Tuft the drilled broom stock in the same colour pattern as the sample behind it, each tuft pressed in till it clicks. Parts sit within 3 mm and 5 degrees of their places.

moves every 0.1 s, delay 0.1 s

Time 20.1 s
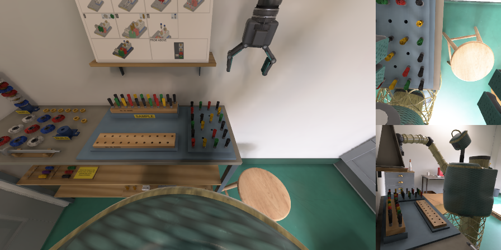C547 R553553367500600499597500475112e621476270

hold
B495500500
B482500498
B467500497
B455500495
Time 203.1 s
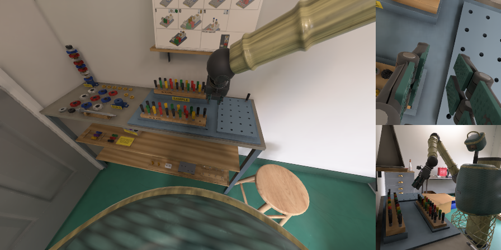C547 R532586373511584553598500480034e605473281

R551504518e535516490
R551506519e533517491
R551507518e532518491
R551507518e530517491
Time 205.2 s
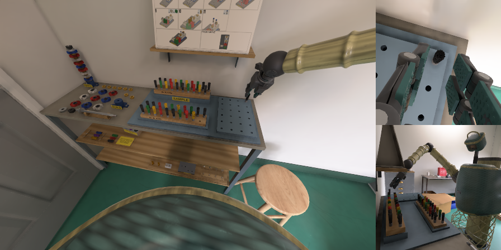C547 R586598400511584553598500480027e638494278

R502528513e500514520
R501519508e499510513
R500509503
hold
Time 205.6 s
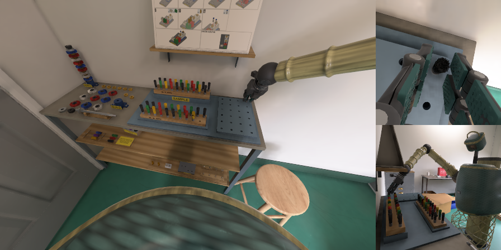C547 R587608405511584553598500480025e637499286

hold
R500500500500500500475
hold
hold
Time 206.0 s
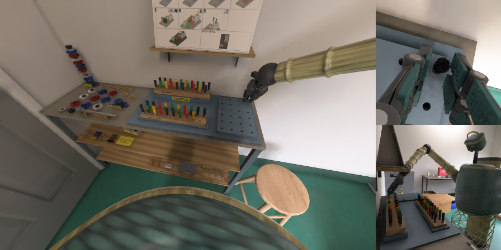C547 R587608405511584553598500480022e637499286

hold
hold
hold
R499490500
R498480499
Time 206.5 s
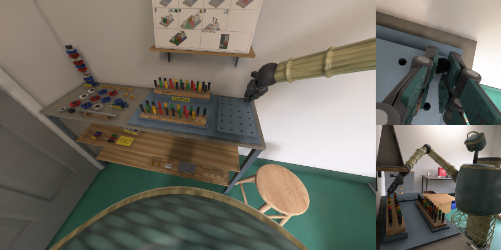C547 R587608405511584553598500480013e637499286

R494476491
R488479481e501488484
R476484472e497486485
R465488467e489482489
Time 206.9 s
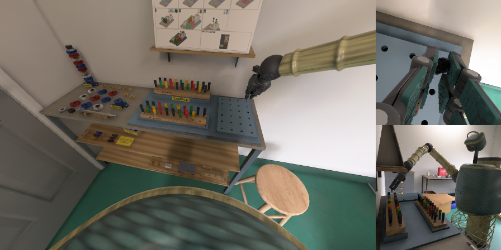C547 R583599399511584554598500480013e637495281

R457493466e483481495
R453495468e479481500
R453498471e477483504
R451499471e474484506
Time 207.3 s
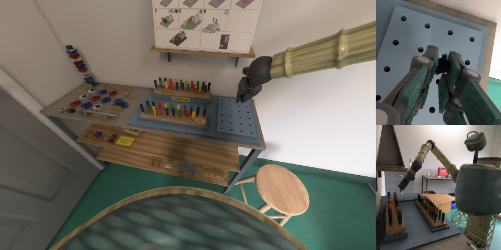C547 R565596385511583554598500480013e630487278

R451498471e472484507
R452498471e470484507
R452499471e469484508
R452500472e467485508
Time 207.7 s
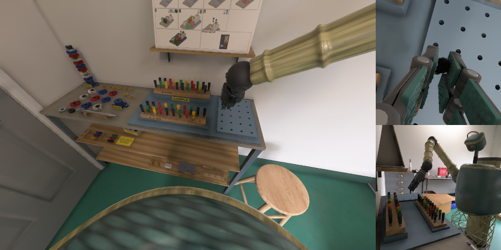C547 R544595372512584554598500479013e618479280

R451499472e465485508
R452500473e463487508
R454504477e462490511
R459507484e464494514
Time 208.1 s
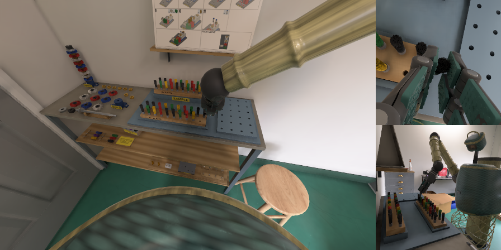C547 R523595359512584554598500479013e602472284

R475510497
R491511507
R500509509
R501505506
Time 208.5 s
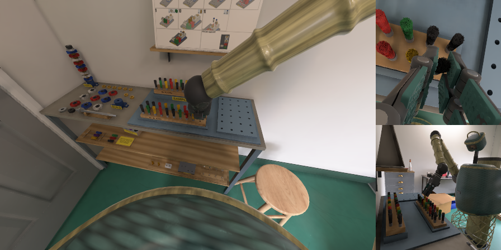C547 R514599359511584553598500479013e590471289

R500502503
hold
R501501501
hold
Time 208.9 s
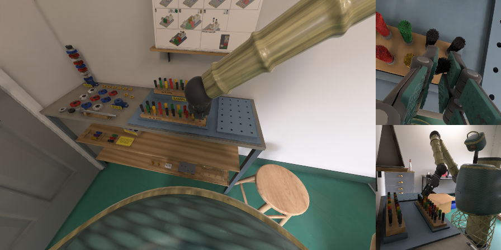C547 R514600360511584553598500480013e590472291

hold
R500504500
R500508500
R499509500
R499508500
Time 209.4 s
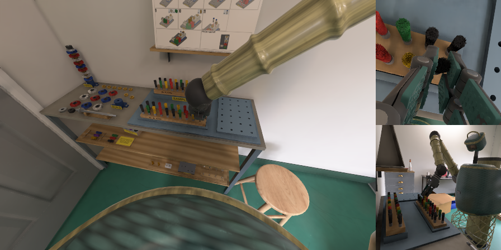C547 R514602360511584553598500480013e589473292

R500506500
R500504500
R500502500
hold
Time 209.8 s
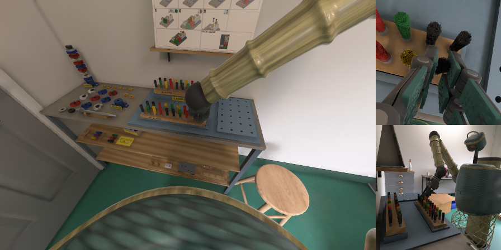C547 R514605360511584553598500480013e588474294

hold
R500506500e501504505
R500511500e500506509
R500512500
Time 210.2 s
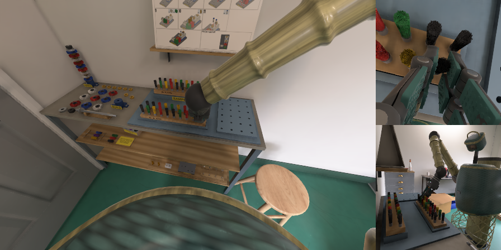C547 R514605360511584554598500480013e588474295

R500512500
hold
hold
R500506501
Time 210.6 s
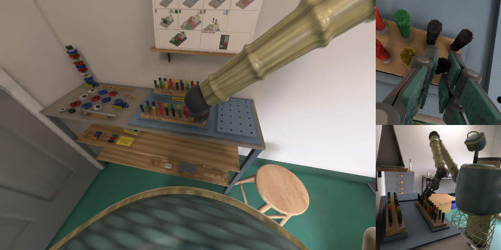C547 R514606360511583555598500480013e587475296

R500501501498500500510
R500500500498500500507
hold
hold
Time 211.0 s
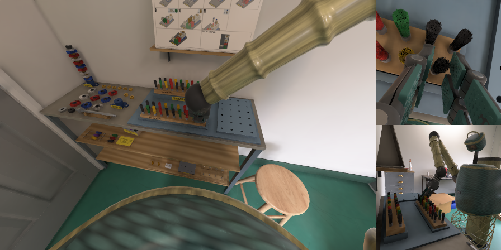C547 R514606360511584553598500479022e588474295

hold
hold
hold
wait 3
R500493500
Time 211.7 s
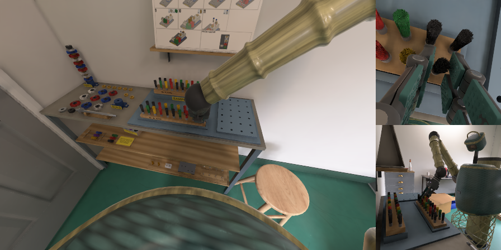C547 R514606360511584553598500480020e588474295

R500484500
R499473500e510492483
R499465498500500500540e513490478
R498462491500500500540e512487473
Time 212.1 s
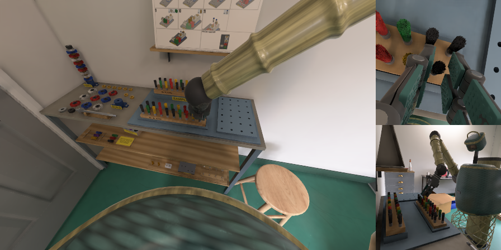C547 R514599360511584553598500480020e590472290

R496463483500500500540e510486470
R495472477500500500540e506488474
R495482477500500500518e503491480
R496490483e501494487
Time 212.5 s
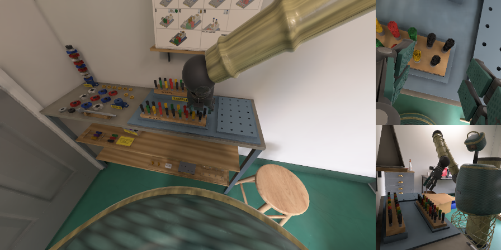C547 R513584353511584553598500480075e595467279

R497494489
R499497495
R500499498
hold
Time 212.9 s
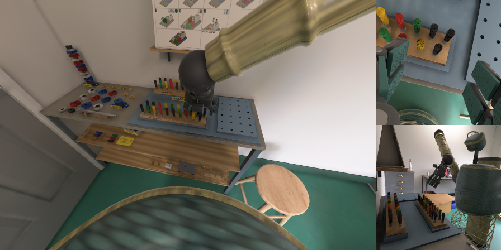C547 R512581348511584553598500480078e595465274

hold
hold
hold
hold
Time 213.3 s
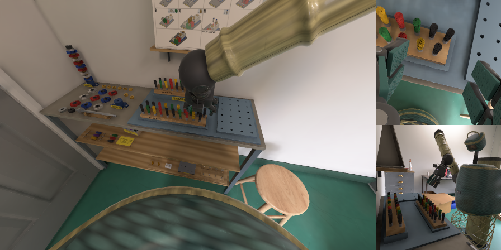C547 R512580348511584553598500480078e595465274

hold
hold
hold
hold
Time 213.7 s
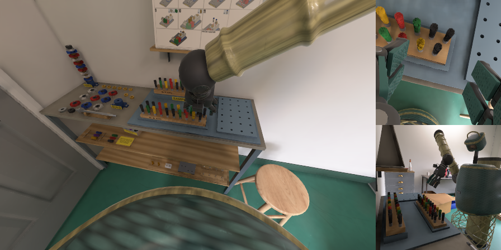C547 R512580348511584553598500480078e595465274

done
